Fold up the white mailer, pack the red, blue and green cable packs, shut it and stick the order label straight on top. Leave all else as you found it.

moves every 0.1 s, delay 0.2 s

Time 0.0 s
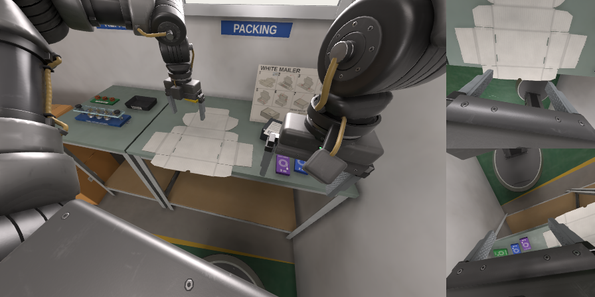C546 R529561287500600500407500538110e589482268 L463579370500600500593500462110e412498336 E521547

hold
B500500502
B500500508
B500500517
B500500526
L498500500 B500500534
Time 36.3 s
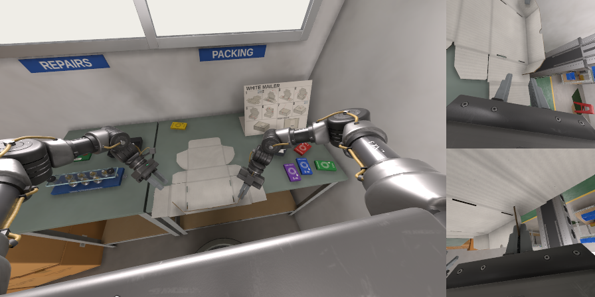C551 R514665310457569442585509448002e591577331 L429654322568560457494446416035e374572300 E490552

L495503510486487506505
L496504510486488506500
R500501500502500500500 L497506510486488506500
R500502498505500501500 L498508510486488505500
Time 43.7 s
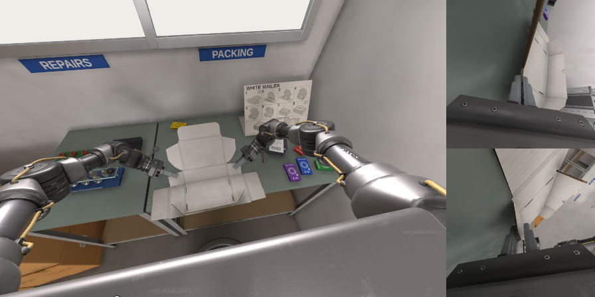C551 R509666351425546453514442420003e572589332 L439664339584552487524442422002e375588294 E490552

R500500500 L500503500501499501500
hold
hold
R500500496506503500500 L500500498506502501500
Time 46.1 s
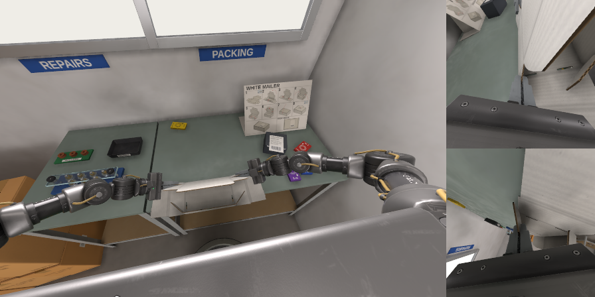C551 R512665338418556510530558424002e617594304 L442664326575557534493558419002e352591263 E490552

R500503495519493498500e503502495 L501504494517506509500
R500503495519493497500 L501505495517506509500
R500503495517494497500 L501505495516505509500
R501502496511496498500 L501503497510504506500
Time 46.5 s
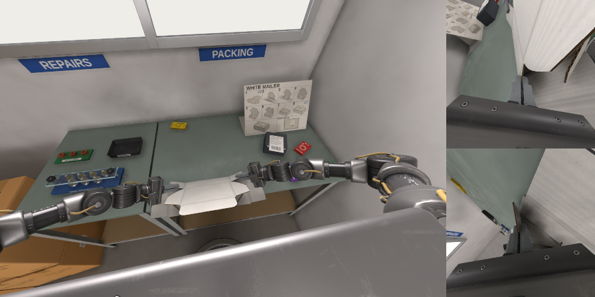C551 R512666336418555519538575445002e619595302 L442665324572556542479575437002e352593260 E490552

hold
hold
hold
hold
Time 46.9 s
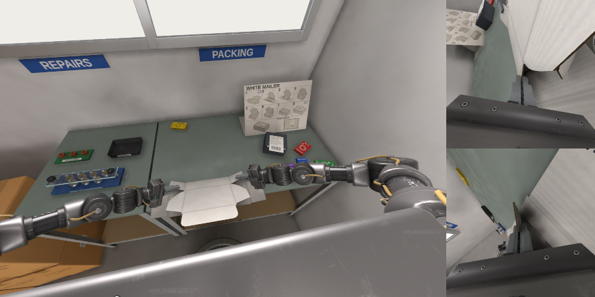C551 R512666335419554522541579454002e619596301 L442666324570555545474579444002e352594259 E490552

hold
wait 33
R500501501493501501500 L499501501494498497500
R500499503485503503500 L499499503487496493500
R500498505481504503500 L499497505483495491500
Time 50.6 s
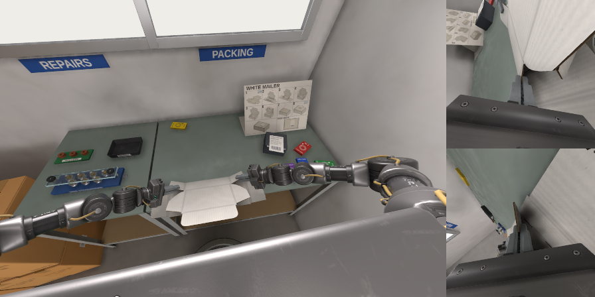C551 R512666335419555520540578451002e619596301 L442666324571555544475578442002e352594259 E490552

R500498505481505503500 L499497506483495491500
R500498505481505503500 L499497506483495491500
R500498505481506503500 L499497506483494492500
R500498505481506502500 L499497506483494492500
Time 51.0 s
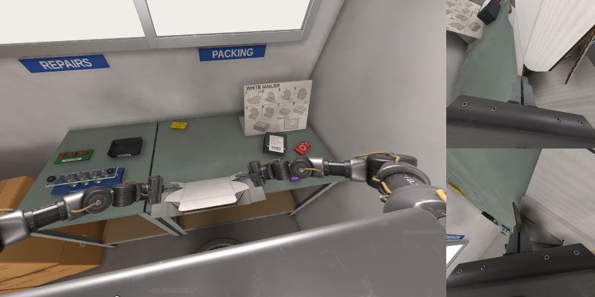C551 R512665337418555513532564430002e618595304 L442664326574556536489564424002e352592262 E490552

R500498505481506502500 L499497506482493492500e502495510
R499498505482507502500 L498498506483493493500
R499499505482508501500 L498498506483492493500
R499499504482508501500 L499498506483492494500
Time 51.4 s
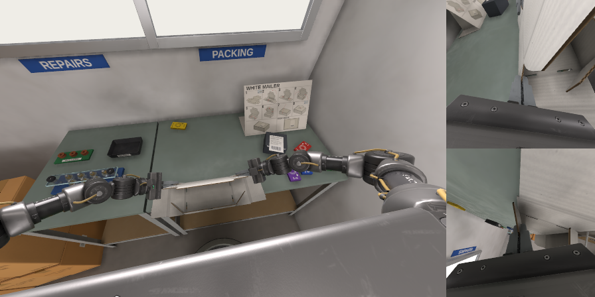C551 R512664339417555506523543413002e616594306 L441663328577557529502543410002e353591265 E490552

R500499504482508500500 L499498506483491494500
R499499504484509500500 L499499506485490495500
R499500503486511500500 L499499504487489496500
R500500500489515501500e505503492 L500500501490486496500
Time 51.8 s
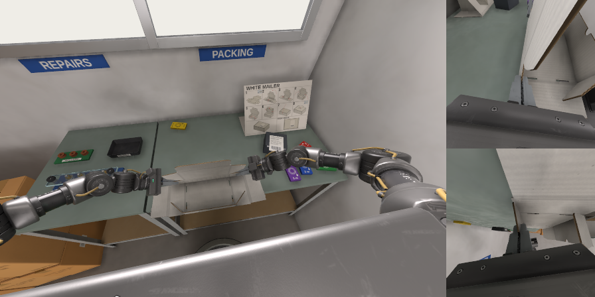C551 R512664341417556502512520403002e615594307 L441662330578557526517520404002e354591267 E490552

R500500497492518501500 L501500499493482497500
R500500496494519501500 L501500497495481497500
R499500496495519501500 L501500498496481498500
R499500497495519501500 L502500499496481498500
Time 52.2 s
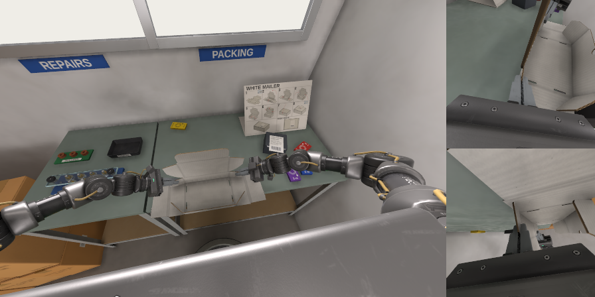C551 R511664340418556514489508401002e617597302 L441663330574557536539508408002e353594262 E490552

R498500497495520500500 L502500499496481498500
R498500497495520500500 L502500499495480498500
R497499496495519499500 L502499499495480499500
R497499497495519499500 L503499499495481499500e504509495
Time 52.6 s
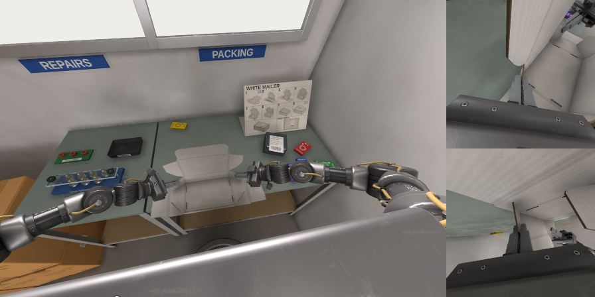C551 R511664339424557532462501408002e619601296 L442662330563559551562501422002e353598256 E490552

R497499498495519499500 L503500500495481500500
R497500498495519499500 L503500500495481500500
R496499498495518498500e488515497 L503500500495481500500
R496499498495518498500e485516498 L503499500495482501500
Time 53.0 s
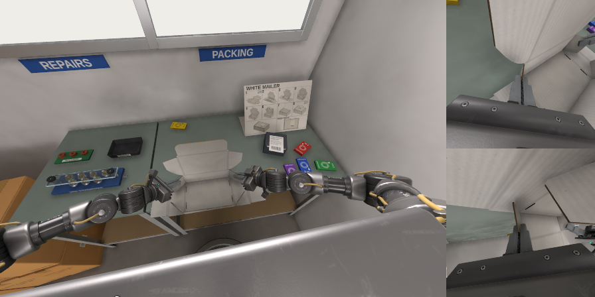C551 R510663337436561547438496422002e616607292 L443662329547563562582496442002e356602255 E490552

R496499499495519497500e482518497 L503499501495481501500
R495499500495519497500 L503500502495481501500
R495499500496519497500 L503500502495482502500
R495499499496518497500 L503499502495483502500
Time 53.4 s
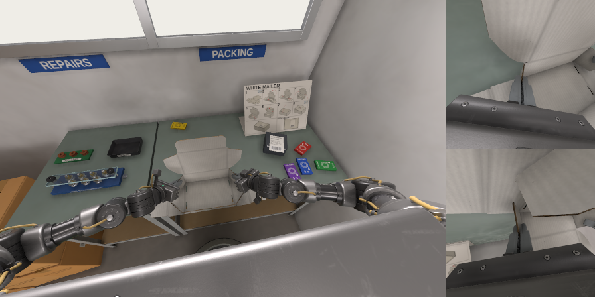C551 R508663337453567558419494441002e609615290 L445661329529568567594493466002e362608256 E490552

R495498499496517497500e467521499 L503500502495483502500
R496499500496513497500e468512511 L502500501496486502500
R497500500497510498500e471502522 L502500501497490502500e513508508
R497500500498508498500e471492534 L501500502498493501500
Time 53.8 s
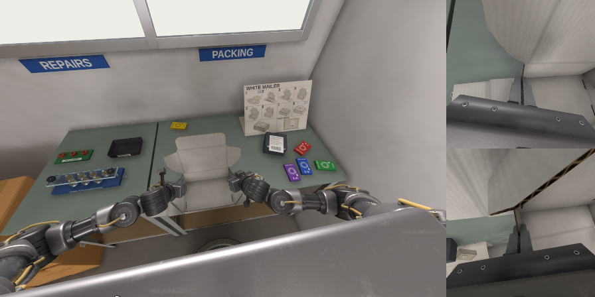C551 R506662337470572563408495462002e596623291 L446661330511574567599495490002e370615260 E490552

R496499499498507498500e465482547 L501500502498494501500
R494500497497507498500e456469561 L501500501498494501500
R496500498497508498500e446451570 L501500501498492502500
R497500500497511496500e443445563 L503500503497489502500
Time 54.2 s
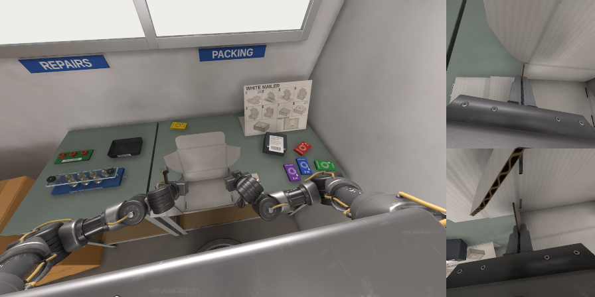C551 R504662337478574563404496471002e582616309 L446661330502576565600497500002e374618261 E490552

R499499502496512495500 L504500504496488502500
R501500500497504498500e499499502 L502501502498497500500
R501501497499492503500e539537464 L499501500500508498500
R496500494500488505500e551559437 L498501499502512497500
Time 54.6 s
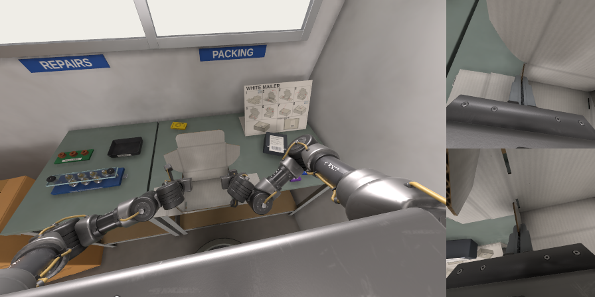C551 R504662337489577563401499483002e569602325 L448661331493579561599499513002e382622263 E490552

R495499494500490504500e543564420 L499501498502510498500e502512470
R502499500500493502500e535556413 L501501499501508498500
R501498501501493502500 L502500501501508498500
R502498501501493503500e515536421 L503500500502508498500e504507483
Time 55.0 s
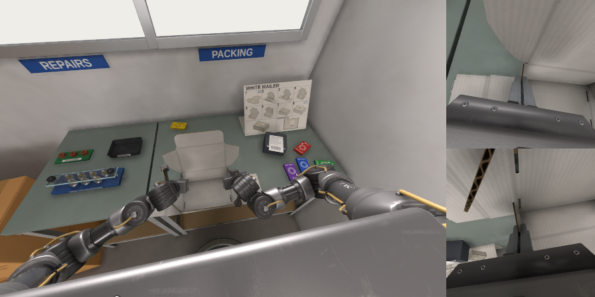C551 R503662337478576561404496471002e585623299 L446661331503577563600497500002e382627250 E490552

R503499501502493503500e506529426 L501501500502507498500
R504499502502492503500 L501501500502509498500e501503488
R504499501502492503500e497514446 L499501500502510498500
R505500501501491503500e499507468 L499501500502510498500e498500491
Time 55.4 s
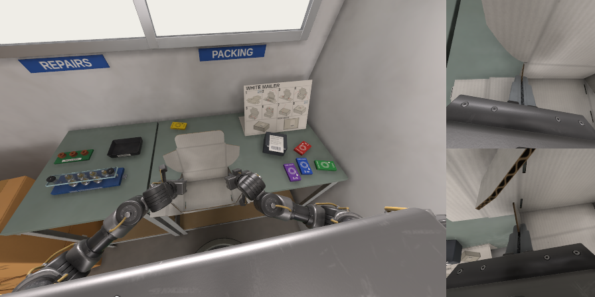C551 R505662338470575560408494461002e588635269 L446661331511576564599494489002e384630243 E490552

R505501501501490503500e506500487 L498501500502510498500
R505501502502487504500e515494504 L497501500502513498500
R505502502502484504500e522489513 L496501500502516498500
R505501502502482504500e524487518 L496501500502517497500
